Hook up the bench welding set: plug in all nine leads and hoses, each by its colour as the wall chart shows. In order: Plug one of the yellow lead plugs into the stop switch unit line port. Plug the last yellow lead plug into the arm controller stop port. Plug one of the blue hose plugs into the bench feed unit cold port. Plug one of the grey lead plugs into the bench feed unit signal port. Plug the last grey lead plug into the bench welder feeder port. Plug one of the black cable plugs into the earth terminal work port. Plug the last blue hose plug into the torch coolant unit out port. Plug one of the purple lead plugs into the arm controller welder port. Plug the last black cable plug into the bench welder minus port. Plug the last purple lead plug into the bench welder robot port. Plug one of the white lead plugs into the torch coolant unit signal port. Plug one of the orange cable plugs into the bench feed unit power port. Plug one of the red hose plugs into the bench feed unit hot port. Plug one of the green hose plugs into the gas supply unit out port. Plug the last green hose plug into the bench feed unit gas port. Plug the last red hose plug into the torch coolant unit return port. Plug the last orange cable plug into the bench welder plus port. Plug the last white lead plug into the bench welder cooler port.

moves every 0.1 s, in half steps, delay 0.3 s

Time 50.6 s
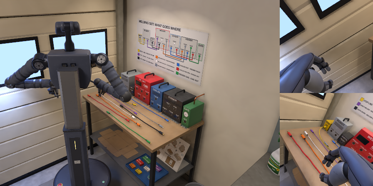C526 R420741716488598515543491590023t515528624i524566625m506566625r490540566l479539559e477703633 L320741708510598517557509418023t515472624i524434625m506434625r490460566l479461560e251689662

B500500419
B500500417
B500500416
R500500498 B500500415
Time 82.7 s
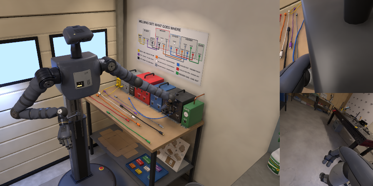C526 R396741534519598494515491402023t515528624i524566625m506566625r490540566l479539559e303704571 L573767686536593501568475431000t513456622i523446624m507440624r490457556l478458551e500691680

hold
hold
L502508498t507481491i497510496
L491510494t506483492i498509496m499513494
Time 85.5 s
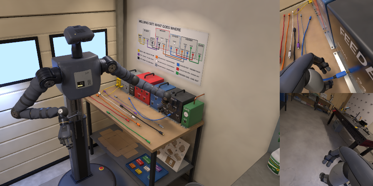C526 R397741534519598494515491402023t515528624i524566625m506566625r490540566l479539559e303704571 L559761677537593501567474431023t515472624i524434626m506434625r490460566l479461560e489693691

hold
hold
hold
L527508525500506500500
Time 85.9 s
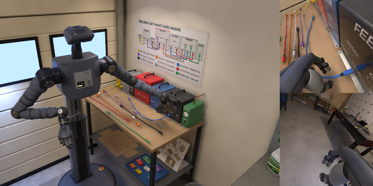C526 R397741534519598494515491402023t515528624i524566625m506566625r490540566l479539559e303704571 L558760676537593501567474431023t515472624i524434626m506434625r490460566l479461560e488694691

L555518547500512500500
L556526542498512500500
L543534526500508500500
L528534513500504500500
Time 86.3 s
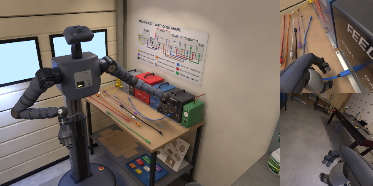C526 R396741534519598494515491402023t515528624i524566625m506566625r490540566l479539559e303704571 L563762681537593499564474428023t515472624i524434626m506434625r490460566l479461560e491693690

L514526501500502500500
L504514499
hold
hold
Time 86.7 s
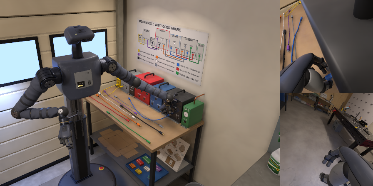C526 R397741534519598494515491402023t515528624i524566625m506566625r490540566l479539559e303704571 L570769684536593497562474426023t515472624i524434626m506434625r490460566l479461560e495693684

Lt500496500i500505500m500505500
Lt500495500i500506500
Lt500495500i500506500m500506500
Lt500495500i500506500m500506500
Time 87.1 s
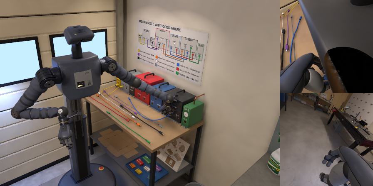C526 R397741534519598494515491402023t515528624i524566625m506566625r490540566l479539559e303704571 L571770685536593498562474426023t515472624i524434626m506434625r490460566l479461560e495694683

Lt500495500i500501500m500500499
Lt500496498i499504498m500503498
Lt501489496i498507497m499506497r500500498l500500498
Lt502482493i498511496m499511496r500500497l500500497
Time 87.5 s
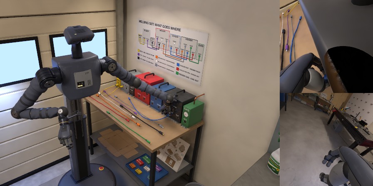C526 R397741534519598494515491402023t515528624i524566625m506566625r490540566l479539559e303704571 L570770685536593498562474426012t515467625i524440626m507440626r490460566l479461560e495694683

Lt502481493i498511496m499510496r500500497l501500497
Lr500500497l501499497
Lr500500497
Lr500500497l500500498
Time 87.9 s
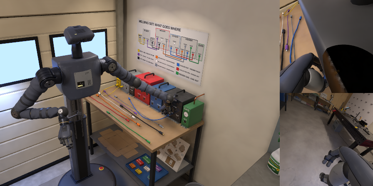C526 R397741534519598494515491402023t515528624i524566625m506566625r490540566l479539559e303704571 L571770685536593498562474426010t515466624i524441625m506441625r490460563l479461557e495694683

Lr500500497l500500498
Lt502478492i498512496m500511495l500500498
L502498500497500503500t503473488i497515494m500514493r500499498l500499498
L506498501494500507500t503472488
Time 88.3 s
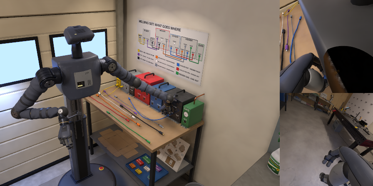C526 R397741534519598494515491402023t515528624i524566625m506566625r490540566l479539559e303704571 L571770685536593498562474426010t515465624i524441625m506441625r490460559l479461554e495694683

L509498504i497516494m498515493r499499499l500499499
L513498505r499499499l500499499
L517498506
L521498509
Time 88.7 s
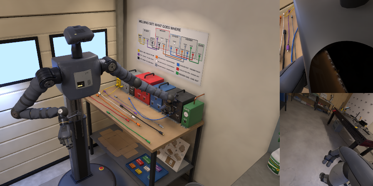C526 R396741534519598494515491402023t515528624i524566625m506566625r490540566l479539559e303704571 L571770685533594495563474426009t514465624i523441625m507441625r490459557l479459552e497693682

L524498510r500499499l500499499
L526498510
L526498512
L526500512
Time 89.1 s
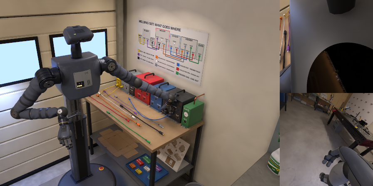C526 R396741534519598494515491402023t515528624i524566625m506566625r490540566l479539559e303704571 L572769685532595495563475427009t512464623i522441626m504440626r490458556l478458551e499692680

L524500510
hold
hold
hold
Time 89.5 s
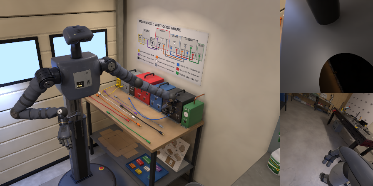C526 R396741534519598494515491402023t515528624i524566625m506566625r490540566l479539559e303704571 L574769687533594495563475427008t510464623i522441626m504440626r490457556l478458551e500692679

L500504498
L489504493t507477491i499514495m501514493r500499500
L489506493t506478491i499513495m501513493
L491504496t504479492m501512494
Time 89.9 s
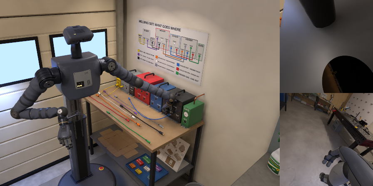C526 R396741534519598494515491402023t515528624i524566625m506566625r490540566l479539559e303704571 L573769687533594496563474426008t511464623i523441626m504440626r490457556l478458551e499692680

Lt503480492i497512495
Li497511496m499511494
Lt501483494i498509497m499510495
Lt500492498i500504499m499505498
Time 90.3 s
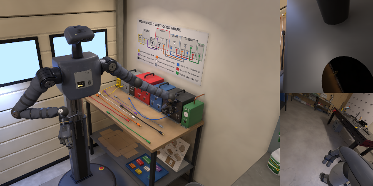C526 R397741534519598494515491402023t515528624i524566625m506566625r490540566l479539559e303704571 L573769687534594495562474426008t514464624i524442625m507440626r490457556l478458551e498692682

Lt500501500i501500500m501500500
L497504495t500501500i500498500m500498500
Lt500502500i500497500m500497500
Lt499503500i500496500m500496500
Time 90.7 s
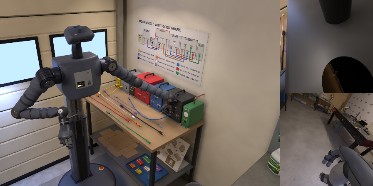C526 R397741534519598494515491402023t515528624i524566625m506566625r490540566l479539559e303704571 L572769686534594495562474426010t514466624i525442625m507440626r490457556l478458551e498692682

Lt500506500i499495500m500495500r500501502l500501501
Lt501504500i499495500r500502506l501503503
Li499497500m499499499r500501504l501502505
Li500499500r500503504
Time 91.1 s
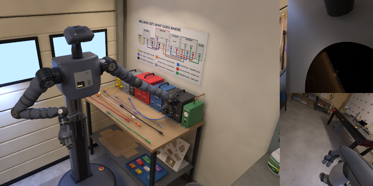C526 R397741534519598494515491402023t515528624i524566625m506566625r490540566l479539559e303704571 L572770686533594495562474426019t514470624i524437626m507435626r490457556l478458551e498693682

Lr500502504l500500502
Ll500500502
hold
L496492499r500500502l500500502
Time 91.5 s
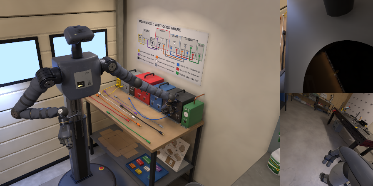C526 R397741534519598494515491402023t515528624i524566625m506566625r490540566l479539559e303704571 L572770686533594495562474426023t515472624i524434626m506434625r490460562l478460556e498693682

L488480497
L476472490r500499501l500500502e482490535
L463468481r500499501
L448472468l501500501
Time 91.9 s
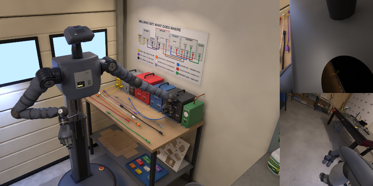C526 R397741534519598494515491402023t515528624i524566625m506566625r490540566l479539559e303704571 L571768686533594495562474426023t515472624i524434626m506434625r490461565l478460558e496692684

L437480455l501501501
L451490462
L479496483
hold
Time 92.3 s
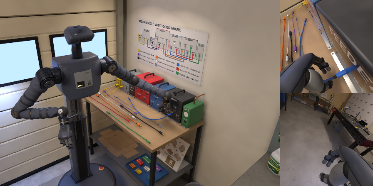C526 R397741534519598494515491402023t515528624i524566625m506566625r490540566l479539559e303704571 L560762679534594495562474426023t515472624i524434626m506434625r490460566l479461560e489692692

hold
hold
hold
L495500495502516500500
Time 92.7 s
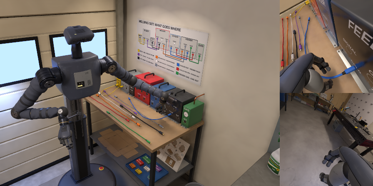C526 R397741534519598494515491402023t515528624i524566625m506566625r490540566l479539559e303704571 L558761677534594495562474426023t515472624i524434626m506434625r490460566l479461560e488693692

L492500490503532503500
L490500490505538503500
L490500490505538503500e497480520
L488500489505536503500e497478520
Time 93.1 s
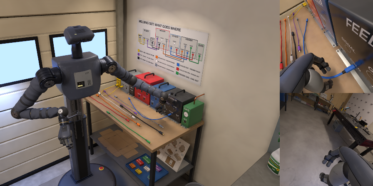C526 R397741534519598494515491402023t515528624i524566625m506566625r490540566l479539559e303704571 L557761676532595493553476419023t515472624i524434626m506434625r490460566l479461560e487692694

L488500489506536501500e496480519
L491500488506538501500
L491500488506538501500
L490500490506536499500
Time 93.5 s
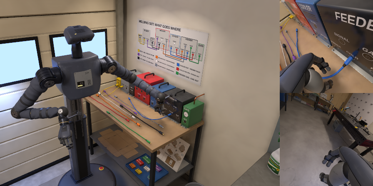C526 R397741534519598494515491402023t515528624i524566625m506566625r490540566l479539559e303703571 L554761673527595489529481406023t515472624i524434626m506434625r490460566l479461560e486688698

L490500490506536499500
L489500487506536499500
L489498487504536499500e500474518
L490498490504538499500e502472519
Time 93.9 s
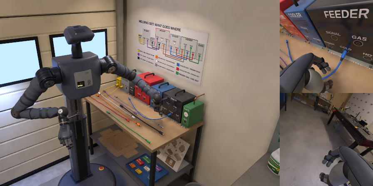C526 R397741534519598494515491402023t515528624i524566625m506566625r490540566l479539559e303703571 L552761671523596486501486401023t515472624i524434626m506434625r490460566l479461560e485684702

L490500490506538499500e500474516
L490500490507536497500e499476514
L488500489505536497500e499476514
L488500489505536497500e499476514
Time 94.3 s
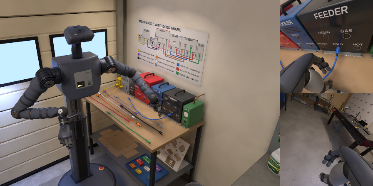C526 R397741534519598494515491402023t515528624i524566625m506566625r490540566l479539559e303704571 L550761668520597484472490404023t515472624i524434626m506434625r490460566l479461560e485678706

L491500488505536497500e499476512
L491500488505538495500e499476512
L490500490505538495500e499476512
L488500489503536495500e497478512
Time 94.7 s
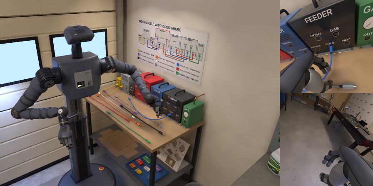C526 R397741534519598494515491402023t515528624i524566625m506566625r490540566l479539559e303704571 L547761665517597483447495415023t515472624i524434626m506434625r490460566l479461560e485673709

L490500490503534497500
L494500492502520498500
L498498498500506498500
L500500500
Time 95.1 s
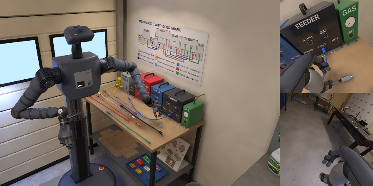C526 R397741534519598494515491402023t515528624i524566625m506566625r490540566l479539559e303704571 L545761663516597482428499431023t515472624i524434626m506434625r490460566l479461560e485669710

hold
L503504497502500502500
L517516479507502506500e542504471
L536530461512502511500e554528451
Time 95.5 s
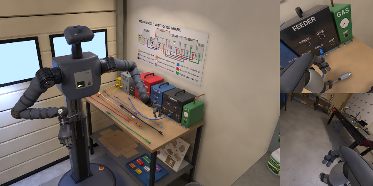C526 R397741534519598494515491402023t515528624i524566625m506566625r490540566l479539559e303704571 L545761662516597481424500436023t515472624i524434626m506434625r490460566l479461560e484668711

L540540458514502511500e528560449
L523556472510500509500e499572459
L507560489e489562469
L498550498
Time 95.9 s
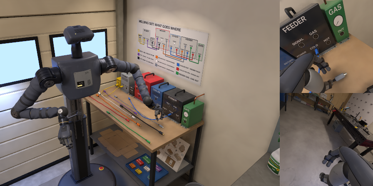C526 R397741534519598494515491402023t515528624i524566625m506566625r490540566l479539559e303704571 L550768656509599489423500436023t515472624i524434626m506434625r490460566l479461560e492675703

L498532500
L498514500
hold
hold
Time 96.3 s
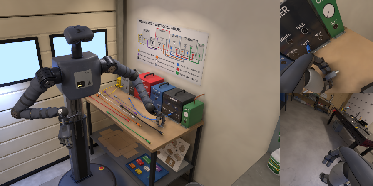C526 R397741534519598494515491402023t515528624i524566625m506566625r490540566l479539559e303704571 L551778655508599490423500436023t515472624i524434626m506434625r490460566l479461560e489685698

hold
Lt500496500i500506500m500504501
hold
Lt500496500i500506499
Lt500496500i500506500m500505500
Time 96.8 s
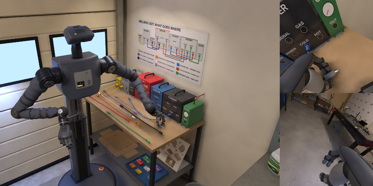C526 R397741534519598494515491402023t515528624i524566625m506566625r490540566l479539559e303704571 L551778655508599491423500436023t515472624i524434626m506434625r490460566l479461560e489685698

Lt500499500i500504500
L498504500t500501500i499500500m500502500
Lt501493498i499503498m500501499r500500499l500500499
Lt502484495i499506497m500504498r500500497l500500497
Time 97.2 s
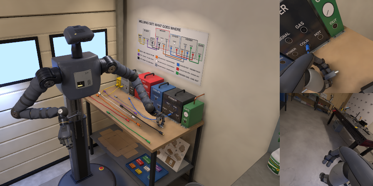C526 R397741534519598494515491402023t515528624i524566625m506566625r490540566l479539559e303704571 L551778655508599491423500436013t515468625i524441626m506440625r490460566l479461560e489685698

Lt503478493i498510497m500507497l501500497
Lt502480493i498510497m499508497r500500497
Lt502482494r500500497l501499497
Lr500500497
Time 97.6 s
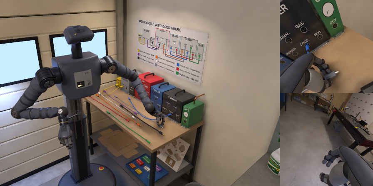C526 R397741534519598494515491402023t515528624i524566625m506566625r490540566l479539559e303704571 L551779655508599491423500436011t515467624i524441625m506440624r490460564l479461558e489686698

Lm500508497r500500497l500500498
Lr500500497l500500498
hold
L500496500r500499497l500499498
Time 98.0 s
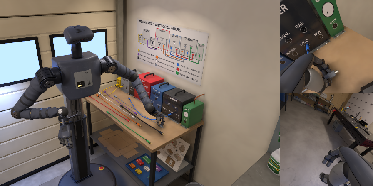C526 R397741534519598494515491402023t515528624i524566625m506566625r490540566l479539559e303704571 L551778654508599491423500436011t515466624i524441626m506440624r490460561l479460555e489686698

L500478500
L493456496
L474442490i498510496r499499499l500499499
L451444483e507460522
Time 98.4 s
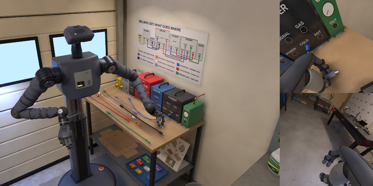C526 R397741534519598494515491402023t515528624i524566625m506566625r490540566l479539559e303704571 L551778655508599490423500436011t515466624i524441626m506440625r491459558l479460552e490684698

L423466476500494502500e494484515
L413484476497486503500r500498499e479510510
L425486487495476505500e474518506
L441484499494468507500e476514507
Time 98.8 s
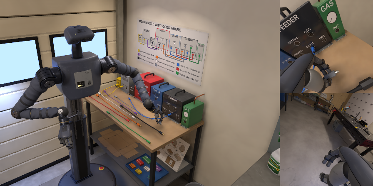C526 R397741534519598494515491402023t515528624i524566625m506566625r490540566l479539559e303704571 L543766652508599490423500436011t515466624i523441625m506440625r490458556l478459551e490677703

L457482507492464508500
L469484509492464508500
L480486514492466506500
L490486516491466504500
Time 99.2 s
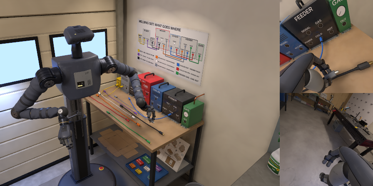C526 R397741534519598494515491402023t515528624i524566625m506566625r490540566l479539559e303703571 L528763650506599488438494422011t515466624i523441625m506440625r490457556l478459551e485680705

L496488519491464504500
L502488519491466504500e484504507
L506490520491466504500e486502507
L510490521489466504500
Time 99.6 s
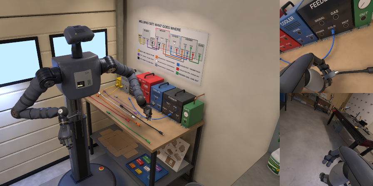C526 R397741534519598494515491402023t515528624i524566625m506566625r490540566l479539559e303704571 L524760653506598482461486409011t515466624i523441625m506440625r490457556l478459551e479682707

L513490524489466502500
L515490524489466502500
L515490524490464500500
L519492525490466500500
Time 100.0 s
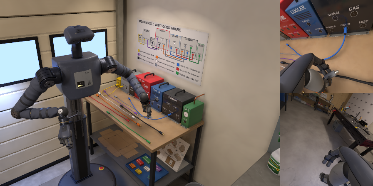C526 R397741534519598494515491402023t515528624i524566625m506566625r490540566l479539559e303704571 L526757657509597477486478403011t514466624i523441625m506440625r490457556l478459551e475683708

L521492525490466500500e488510499
L523492526490466498500e488510499
L525492526491466496500e488512497
L526492529491466496500e489514493
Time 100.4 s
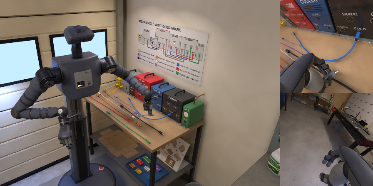C526 R397741534519598494515491402023t515528624i524566625m506566625r490540566l479539559e303704571 L530755662516595472512470405011t514466624i523442625m506440625r490457556l478459551e471686708

L531492534491464496500e494512492
L541492538491464496500e502510492
L553494547493466496500e515506489
L563496556497470497500e527502488
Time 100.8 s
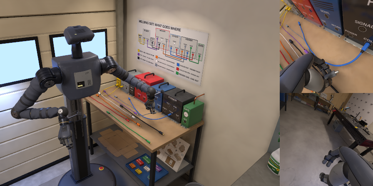C526 R397741534519598494515491402023t515528624i524566625m506566625r490540566l479539559e303704571 L536753668526592470535462414011t514466624i523442625m506440625r490457556l478459551e469689707

L567498558498476498500e538496486
L557498548500482500500
L529498525
hold
